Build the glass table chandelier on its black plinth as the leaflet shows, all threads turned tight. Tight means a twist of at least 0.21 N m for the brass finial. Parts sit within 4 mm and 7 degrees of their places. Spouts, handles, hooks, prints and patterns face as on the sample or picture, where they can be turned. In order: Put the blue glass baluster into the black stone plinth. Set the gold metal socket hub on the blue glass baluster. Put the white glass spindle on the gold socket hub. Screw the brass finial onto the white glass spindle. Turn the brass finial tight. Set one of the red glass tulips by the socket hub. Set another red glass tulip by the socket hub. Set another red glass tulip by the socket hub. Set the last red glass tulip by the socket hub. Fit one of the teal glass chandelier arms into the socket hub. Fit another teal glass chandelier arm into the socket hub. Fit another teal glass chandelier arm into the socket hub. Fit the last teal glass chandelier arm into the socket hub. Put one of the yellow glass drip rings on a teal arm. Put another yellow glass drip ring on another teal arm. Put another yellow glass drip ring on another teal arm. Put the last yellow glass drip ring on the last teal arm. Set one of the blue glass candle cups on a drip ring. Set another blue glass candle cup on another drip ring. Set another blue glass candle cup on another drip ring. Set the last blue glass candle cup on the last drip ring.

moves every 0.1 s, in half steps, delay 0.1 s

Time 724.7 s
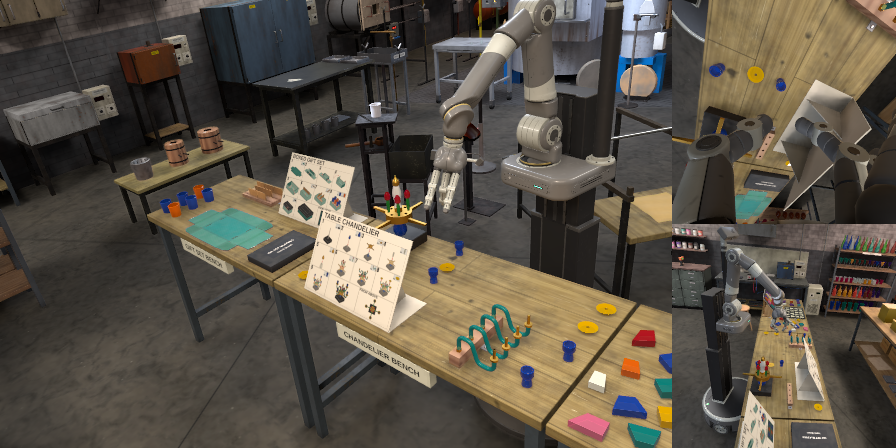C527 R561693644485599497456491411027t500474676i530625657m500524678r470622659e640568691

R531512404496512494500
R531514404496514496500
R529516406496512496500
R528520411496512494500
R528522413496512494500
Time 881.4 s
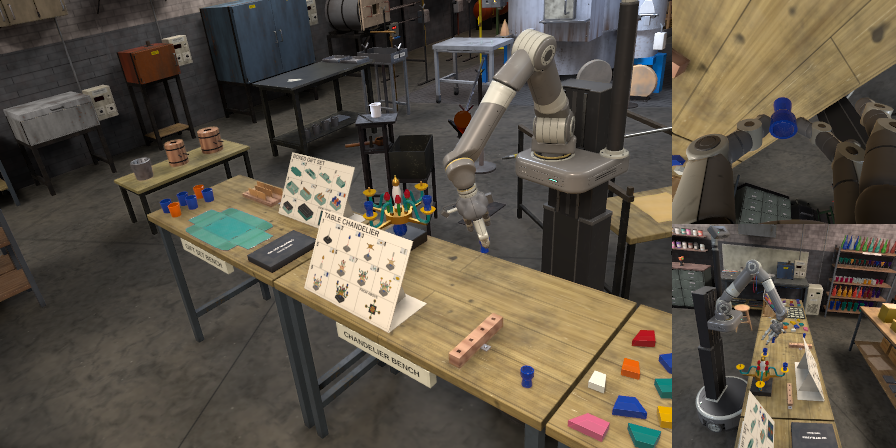C527 R585727644526597501506497600025t500474675i530594676m500522678r470595676e630586662

R469476598
R469476598
R469476596
R469476594
R469476594
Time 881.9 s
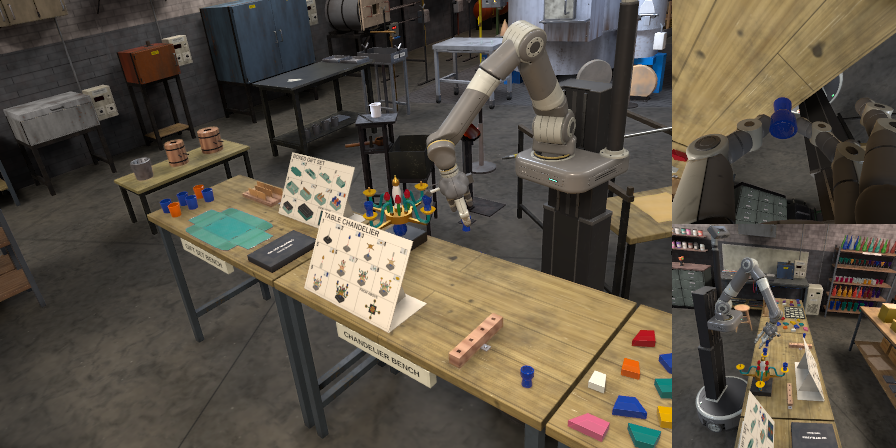C527 R577720669526597501506497600025t500474675i530594676m500522678r470595676e627582671

R468476592
R468478592
R468478592
R468478592
R470478590
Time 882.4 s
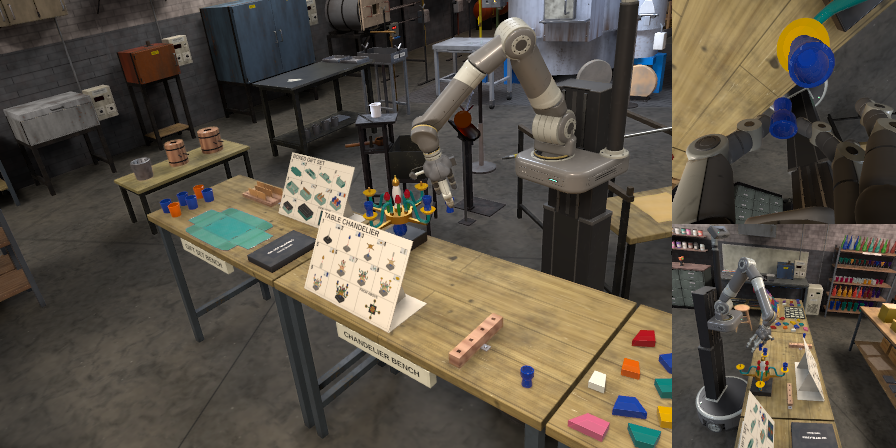C527 R567713697526597501506497600025t500474675i530594676m500522678r470595676e622581682

R470478588
R472480585
R472480585
R470480586
R472482585
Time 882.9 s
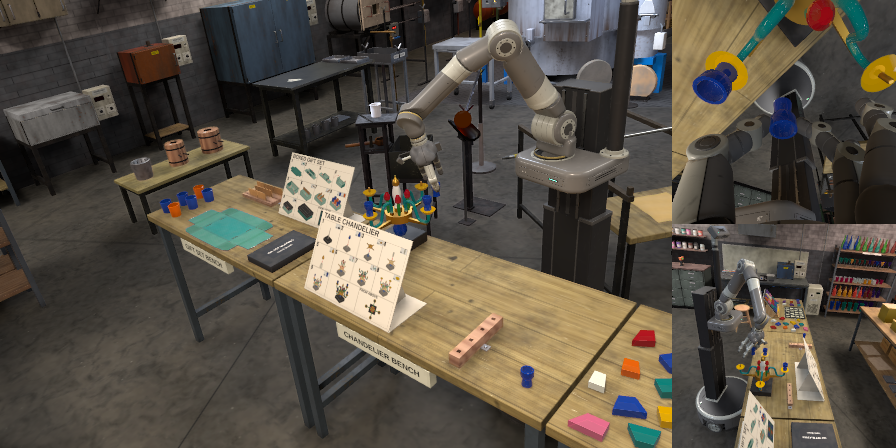C527 R559708722526596501506497600025t500474675i530594676m500522678r470595676e615583690

R474482581
R474482579
R474484579
R474488577
R475492571
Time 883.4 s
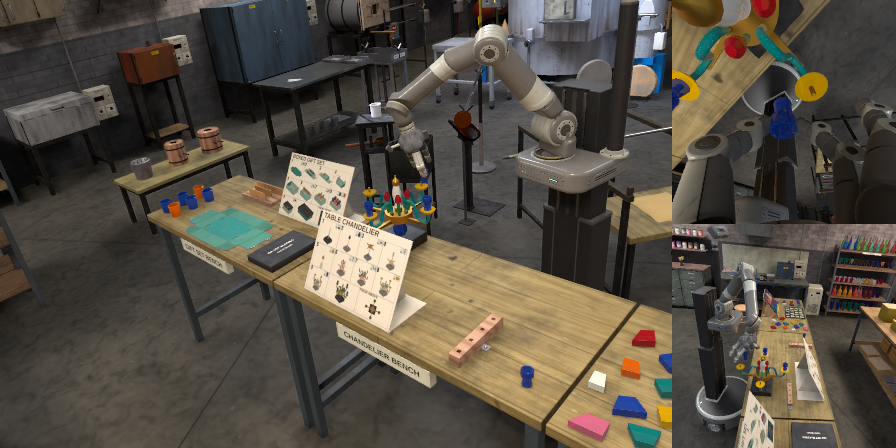C527 R553703742526596502506497600025t500474675i530594676m500522678r470595676e608586696

R483500553
R491512526
R498514508
hold
hold
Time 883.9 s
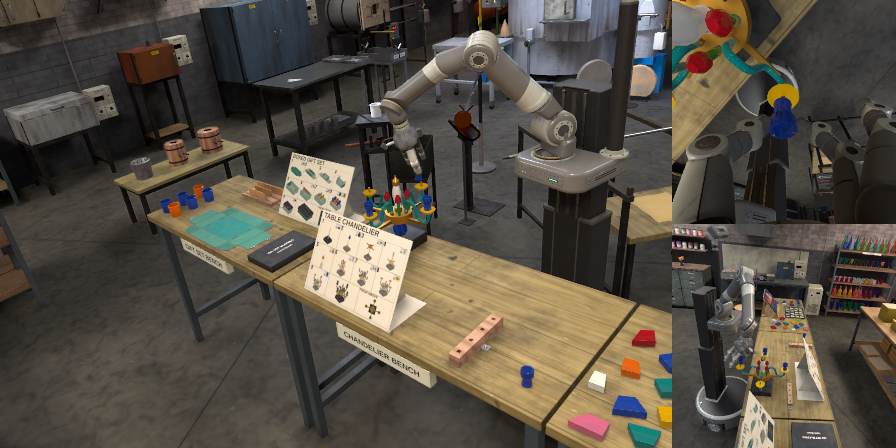C527 R549705752526596502506497600025t500474675i530594676m500522678r470595676e602591701

R500500500
hold
hold
R504500500
R506500500502498500500
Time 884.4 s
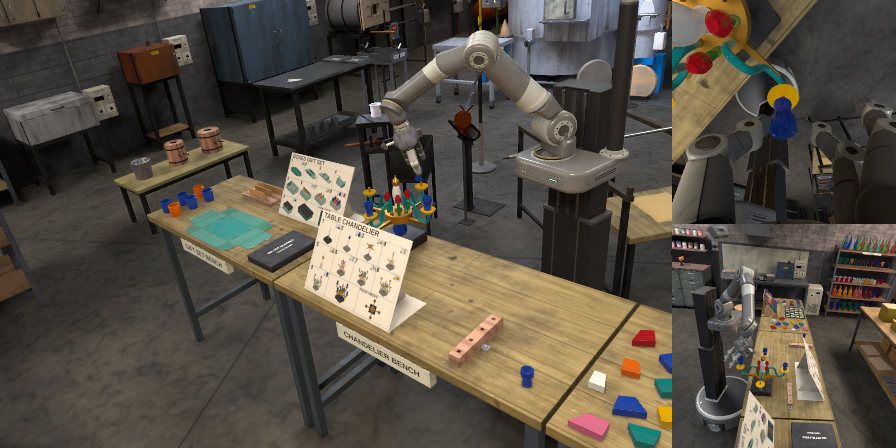C527 R549705752526596502506497600025t500474675i530594676m500522678r470595676e602591701

R506500502502500502500
R506502502502500502500
R508504502
R506508500
R502510500
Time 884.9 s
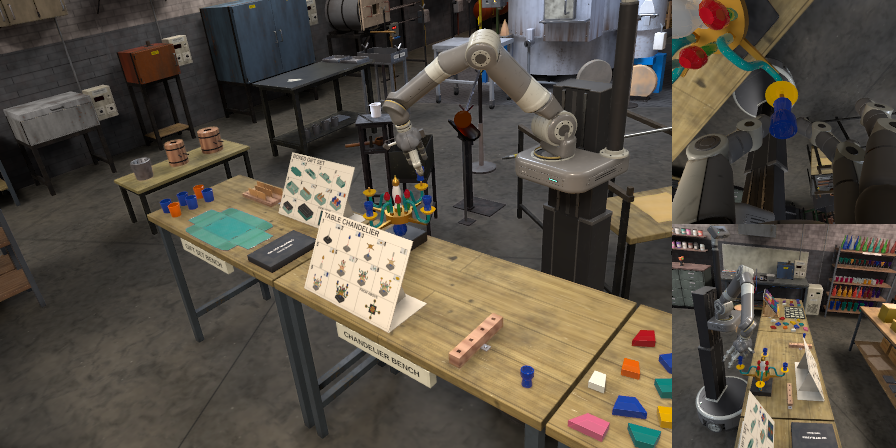C527 R551706752525597503505495600025t500474675i530594676m500522678r470595676e603590700

R500510500
R500508500
R500508500
R500510500
R500510500
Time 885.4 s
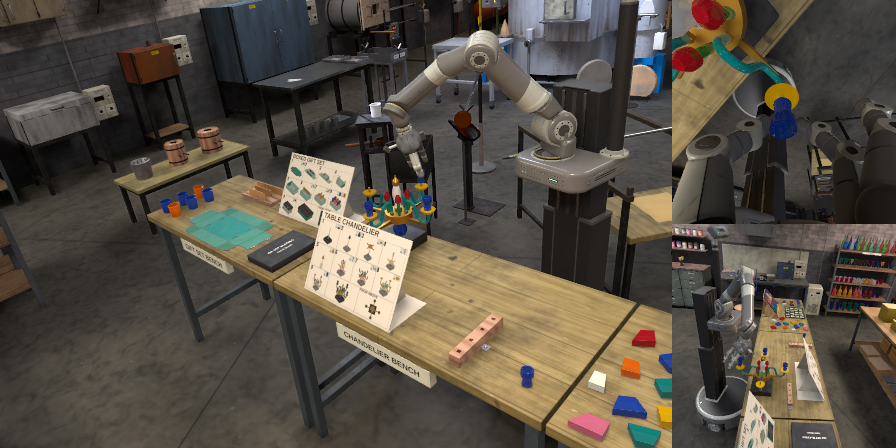C527 R551709752526597503505495600025t500474675i530594676m500522678r470595676e602591700

R500510500
R500508500
R500508500
R502508498
R504508496
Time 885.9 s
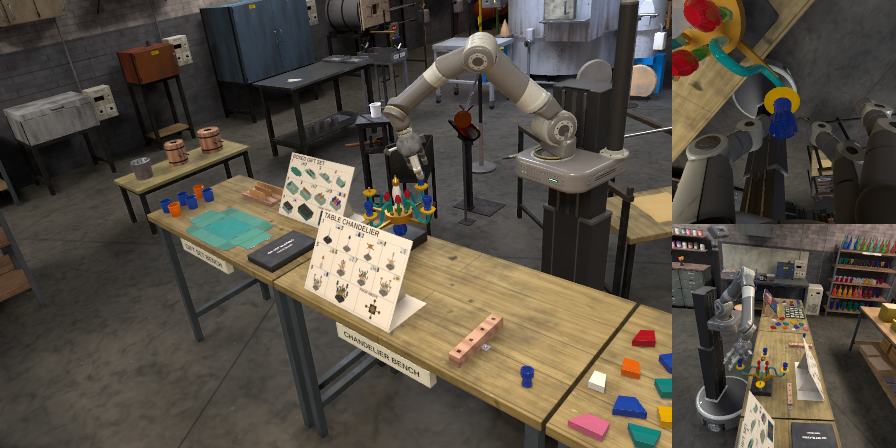C527 R551711752526597503506495600025t500474675i530594676m500522678r470595676e601592700

R504506496
R504504496
hold
R502500498
hold
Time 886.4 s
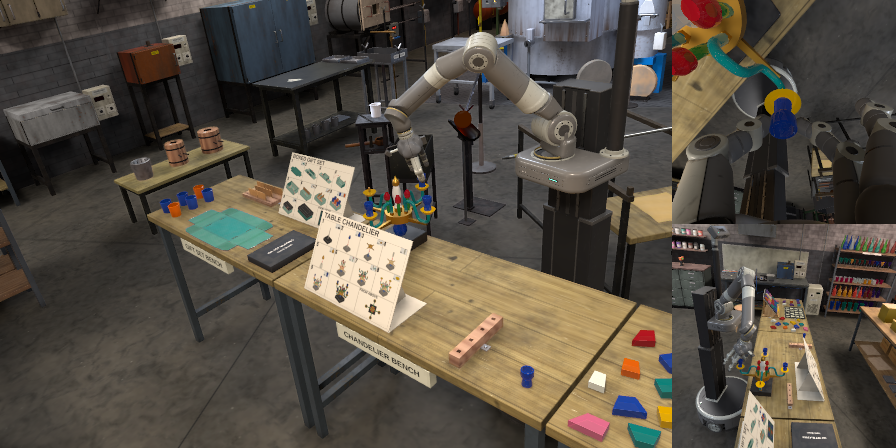C527 R552713751525597503505495600025t500474675i530594676m500522678r470595676e601592700

hold
hold
hold
R500498500t500514495m500477491
Rt500505499m500492498
R500496500t500499500m500501500
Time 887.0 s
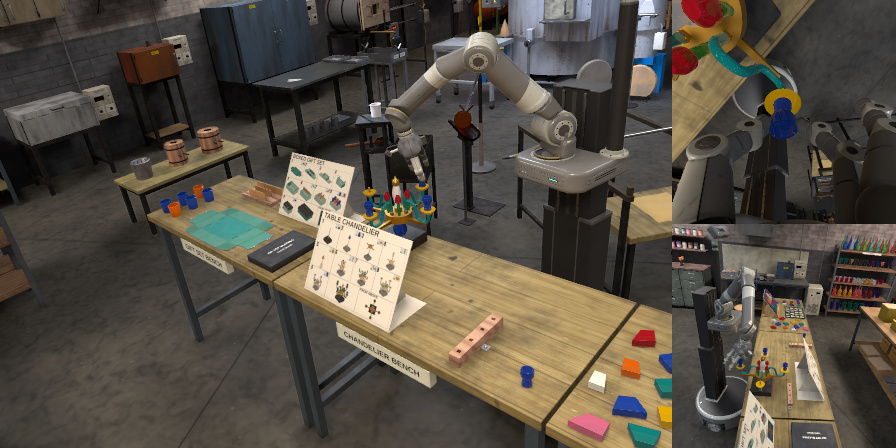C527 R552712751525597503505495600026t500473675i530594676m500523678r470595676e601591700

R500496500t500498500m500502500
R500496500t500497500m500503500
R500496500t500496500m500503500
R500488500t500491500i500514493m500509500r500514492
R500476500t500494500i500517491r500519489
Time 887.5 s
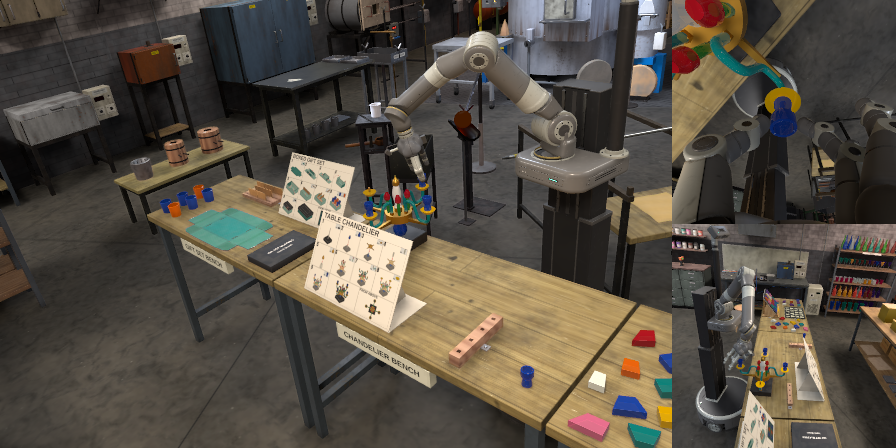C527 R552711751525597503506495600037t500468676i530597675m500528679r470597675e602591700

R502460498i500517490r500520488
R504448494498498500500i500516489r500517488
R509436478496488500500t500499500i500513490r500511491
R516432457492476500500i500510492r500508494
R525444431488462501500t500499500i500506495
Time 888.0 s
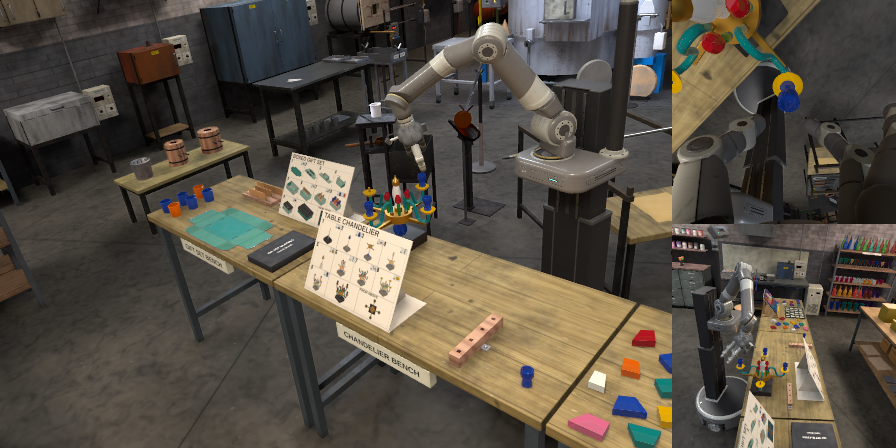C527 R553698747524597503499497600047t500464676i530620661m500534679r470621660e609585699

R532462412486452501500r500502498
R535482402484448501500
R537496400482444503500
R535504400482444503500
R537510400484446503500
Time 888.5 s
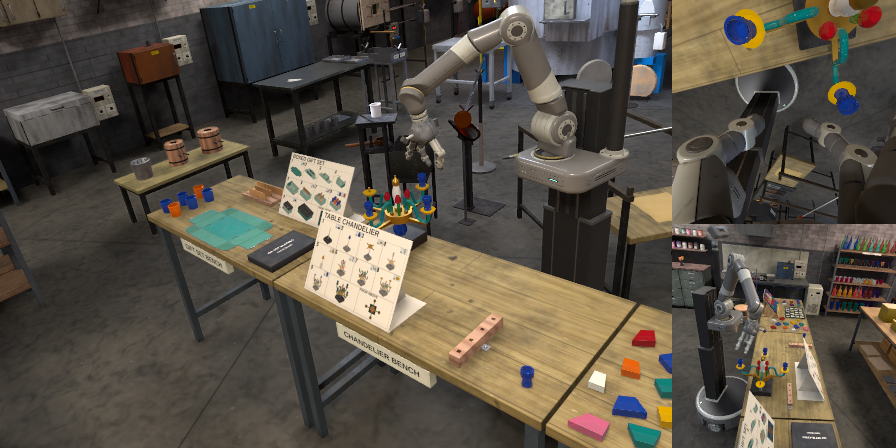C527 R564691719521598500447511584047t500464676i530624657m500534679r470624657e632573699

R535516400484446503500
R535520400484446505500
R535522400484446505500
R535522402484446505500
R533524402484446505500
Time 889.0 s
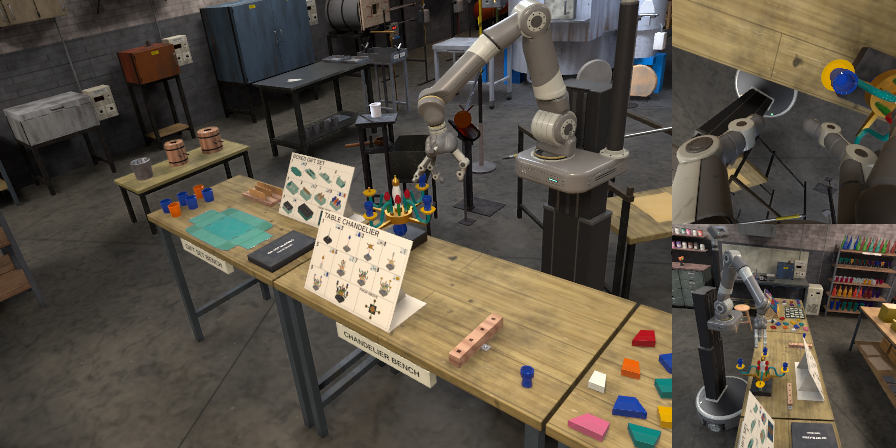C527 R574697691517598496411517543047t500464676i530624657m500534679r470624657e641570698

R531526402486446507500
R529524400486446507500
R529524400486446507500
R527526401486446509500
R525526401486446509500
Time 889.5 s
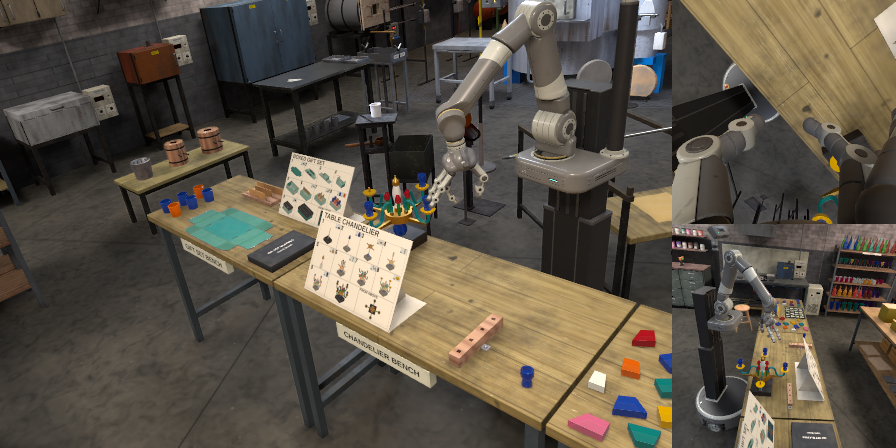C527 R582704663514599493402513488047t500464676i530624657m500534679r470624657e643571694

R521524399488446509500
R517524399488446509500
R517526397486444509500
R515526397489444511500
R513526397489446513500
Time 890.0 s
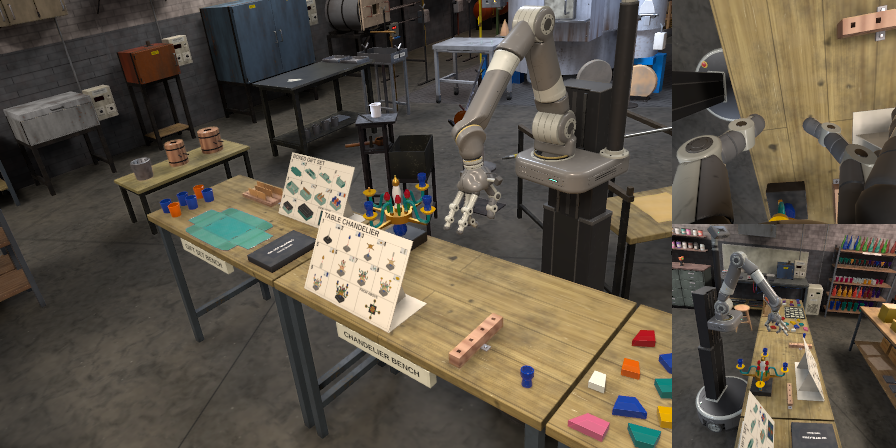C527 R587711634510599489422502438047t500464676i530624657m500534679r470624657e637574684

R513526397489446511500
R509526397491444510500
R505526398491446512500
R505526394491446512500
R503524396491444512500
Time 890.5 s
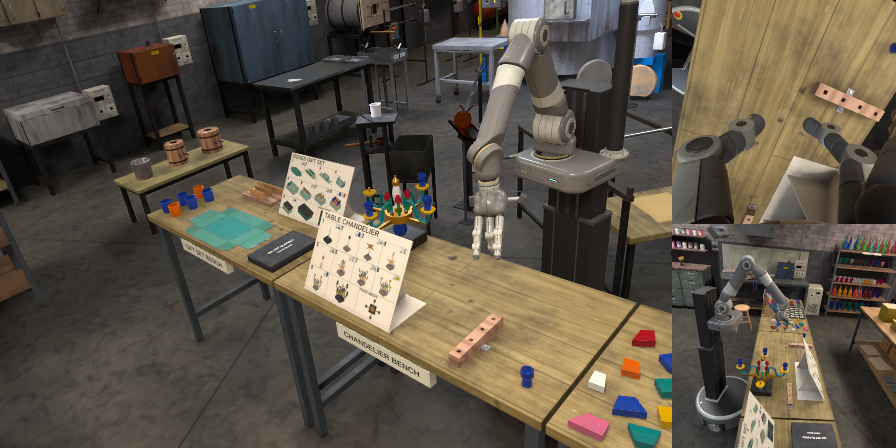C527 R590718605507599486465489407047t500464676i530624657m500534679r470624657e630581671

R501526396491446512500
R497526396491446514500
R495526398491446514500
R497524398493448514500
R495524400493448514500
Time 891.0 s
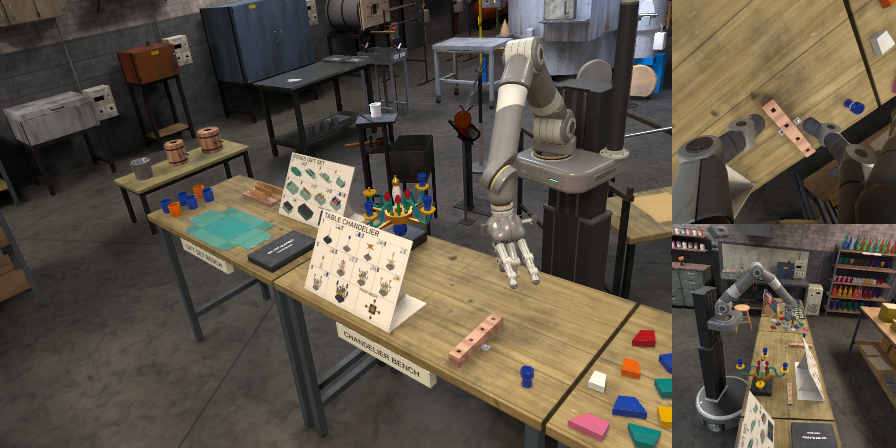C527 R590725576503598482520482404047t500464676i530624657m500534679r470624657e622594656

R493526400493448514500
R491528404495450516500
R491530406495452516500
R496530408495454514500
R494530410495454514500
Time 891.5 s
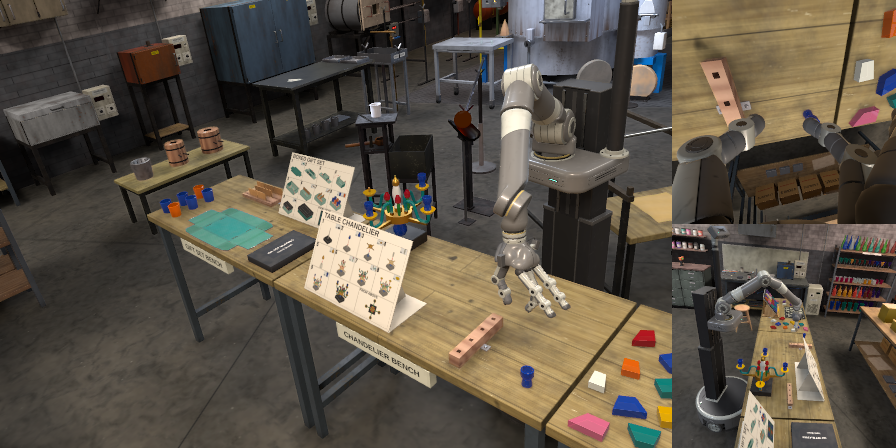C527 R590732552500598479561483423047t500464676i530624657m500534679r470624657e618607644

R492532414495456516500
R494536418497458514500
R494540422497460514500
R492544428497464514500
R495548442497470512500
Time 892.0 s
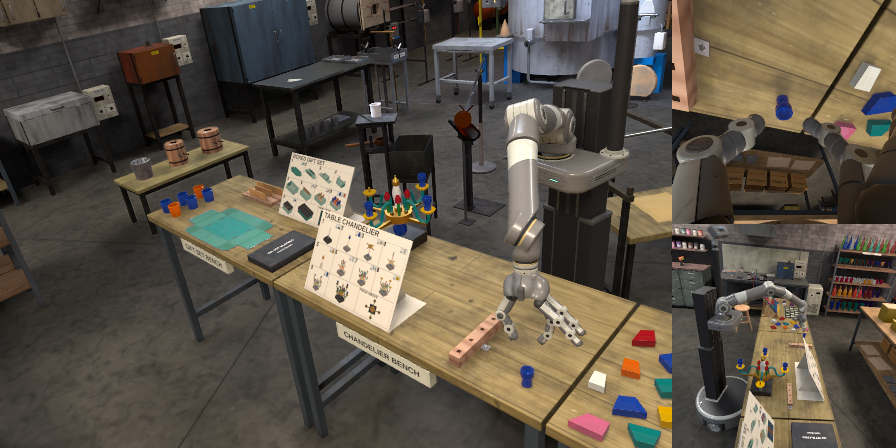C527 R589742528497597476589492455047t500464676i530624657m500534679r470624657e617629630

R496552458496478508500
R495544478498490504500
R496530494498498502500
R498514500
R498502502
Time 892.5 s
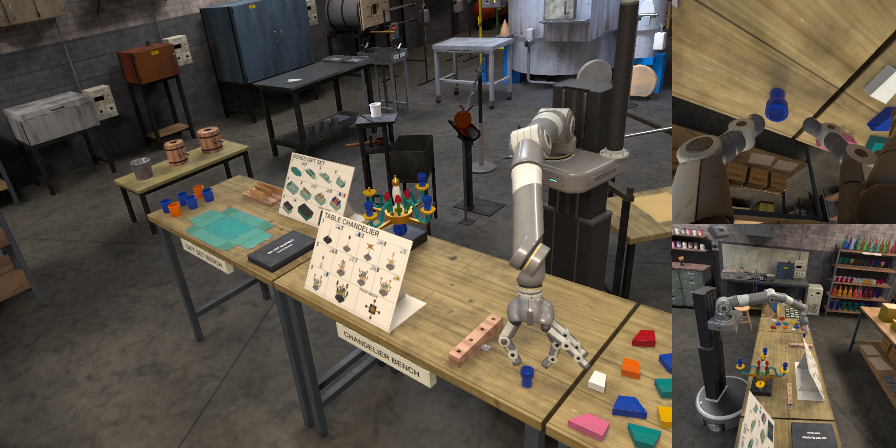C527 R588754520496597475595496468047t500464676i530624657m500534679r470624657e618646624

hold
hold
R492508500
R486518501m500498499
R488528501t500504499i500499501m500493498r500499501
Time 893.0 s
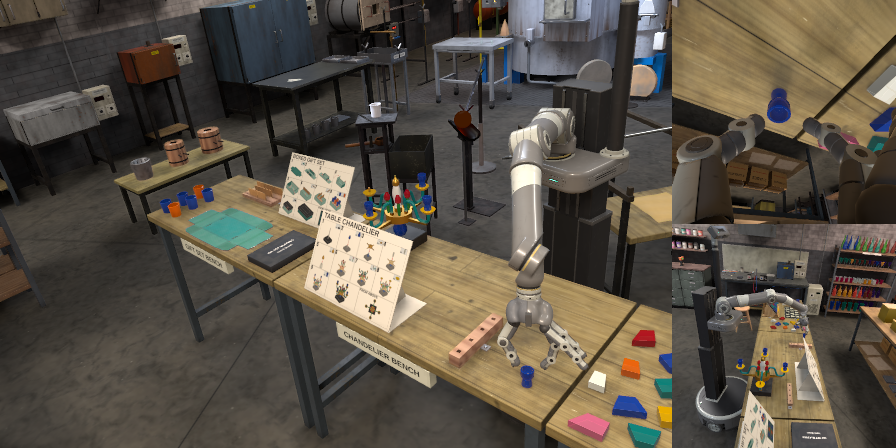C527 R587755520496597474595496468047t500464676i530624657m500534679r470624657e618647624

R494532500t500502500i500501500m500498500r500501500
R500528500t500505499i500499501m500493499r500499502
R500518500t500500501i500500499m500502501r500501500
R500508500
Ri500504496
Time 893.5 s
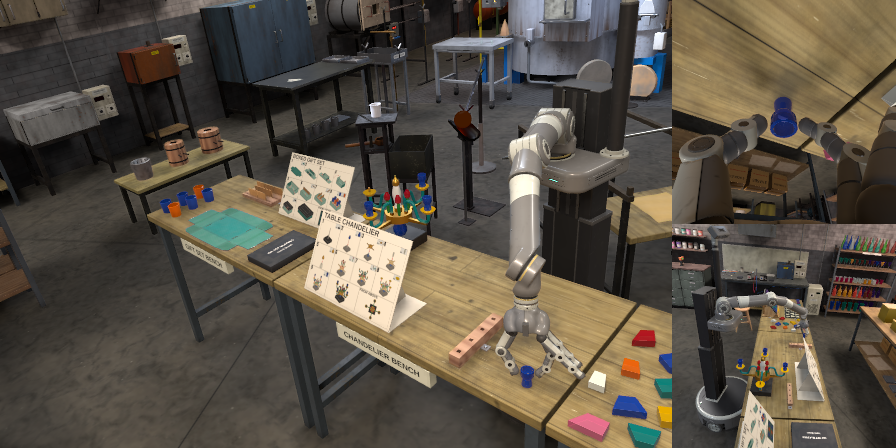C527 R586762520496597474595496468040t500467676i530621660m500530678r470625657e617653623

Ri500505496
Rt500505500m500495500r500501499
Rm500497500
Rt500508498i500499500m500489497r500500499
Rt500504500i500500499m500497500r500502498
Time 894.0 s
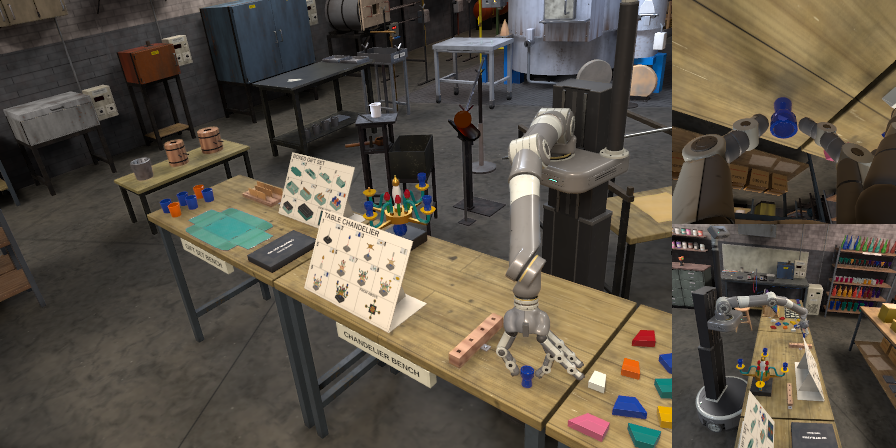C527 R586762520496597474595496468036t500469676i530625657m500529678r470623659e617653623

Rt500505500i500501499m500496500
Rt500503499i500501499m500497499
Rt500512496i500497503m500481493r500500499
Rt500521492i500493506m500468486r500496503
Rt500523490i500492506m500465484r500493506
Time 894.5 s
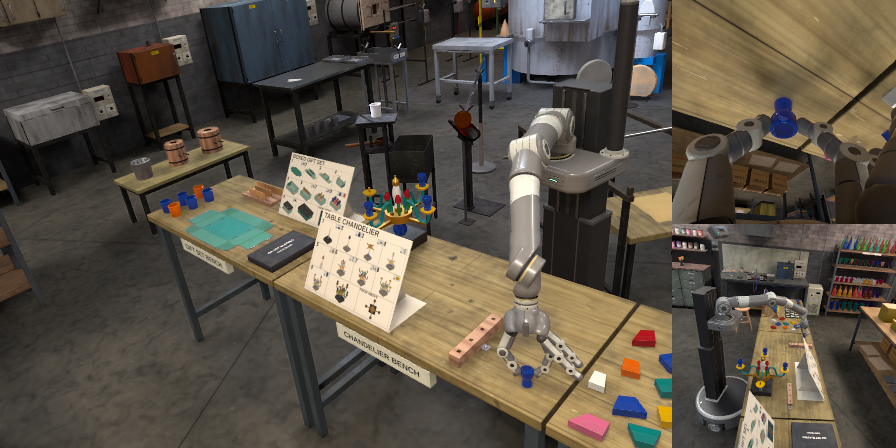C527 R586762520496597474595496468026t500474675i530623658m500523677r470620661e617653623

Rt500525490i500492506m500465484r500494505
Ri500492506r500495503
Ri500492505r500496503
Ri500492505r500497502
Ri500492505
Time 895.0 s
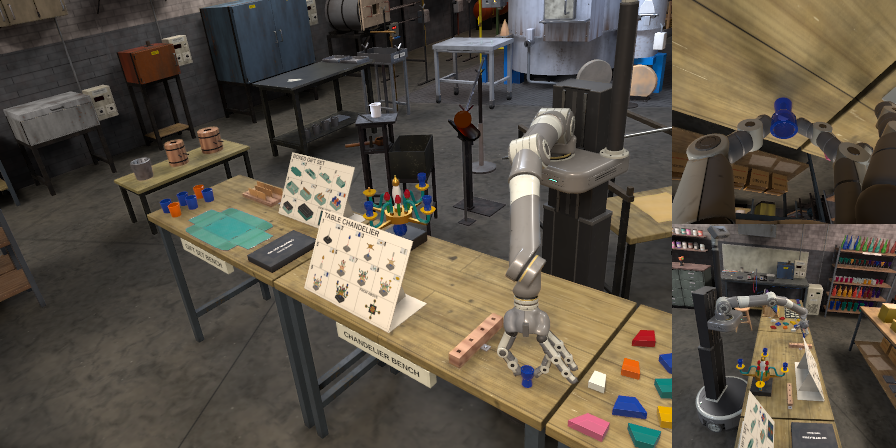C527 R586762520496597474595496468025t500475675i530610668m500523677r470607671e617653623

R500490500i500492505
R498478504i500492504
R493470520500502500500i500492504r500499501
R484464541502506500500i500493504
R475460563502510498500
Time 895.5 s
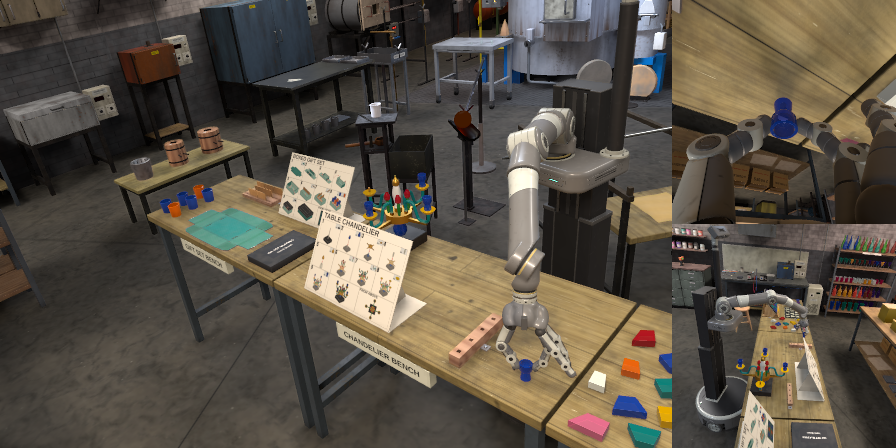C527 R584756525495597475594496466025t500475675i530598675m500523677r470608671e615644626

R470460580502512498500i500497502r500500499
R466462592502514498500
R465462594504516498500
R465462594504516498500
R465464594504516498500
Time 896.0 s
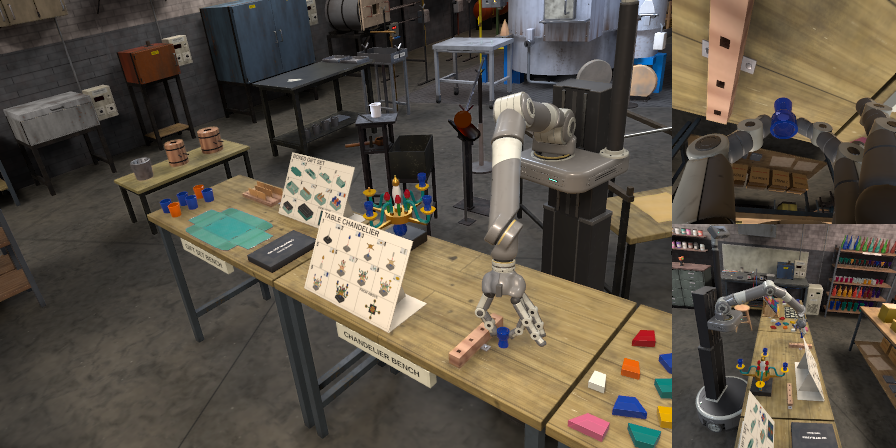C527 R576746547493597477589495455025t500475675i530595676m500523677r470602674e610625637

R465464596504514498500
R465464596502514500500
R465466594502516500500
R465468594504516498500
R465468594504516498500e504454550
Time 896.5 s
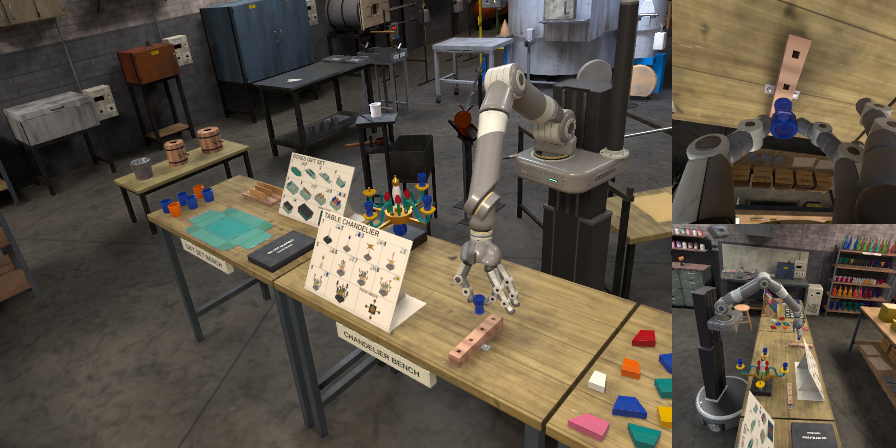C527 R565735576490597480580496441025t500475675i530595676m500523677r470602674e608604657

R465466594502516498500
R465466594502514500500
R463466596502514500500
R465468594502516500500
R465468594502516500500
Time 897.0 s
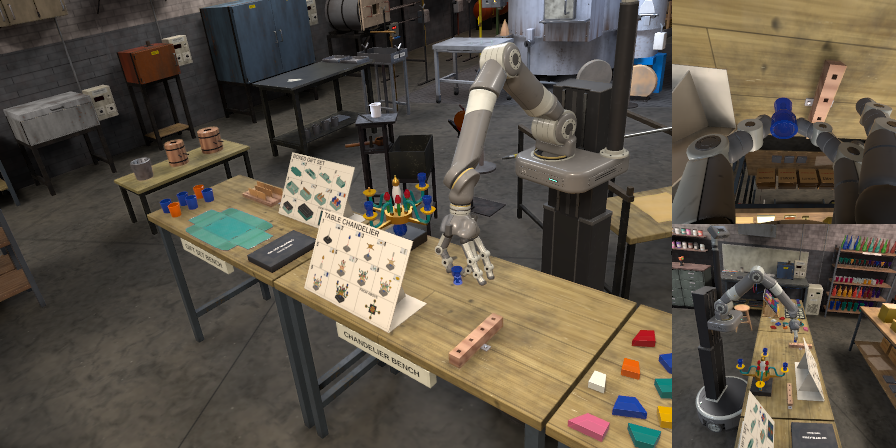C527 R556727600488598482572496430025t500475675i530595676m500523677r470602674e609594669

R465468594504516498500
R465468594502516498500
R463468594502516500500
R465468596502514500500
R465468594502516500500
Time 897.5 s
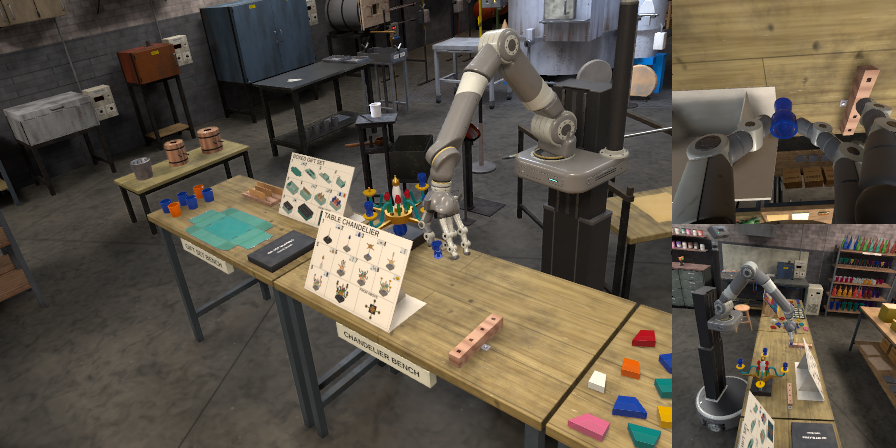C527 R546718627486598485560496420025t500475675i530595676m500523677r470602674e612586684

R465468594502516500500
R465468594502516500500
R465470594500516500500
R465470594500514502500
R467470594502514500500
